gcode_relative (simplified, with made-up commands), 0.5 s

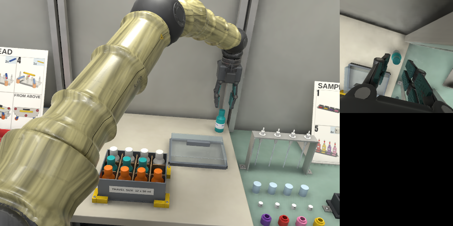R 725 -911 132, 0 0 -100, -38 -92 0, 42. Camera -192 -316 639, 81 -34 -47, -35 -93 7

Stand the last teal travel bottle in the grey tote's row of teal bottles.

G91 G1 X5.5 Y-0.4 Z-37.8 A-0.1 B0.7 C0.0 S42.3
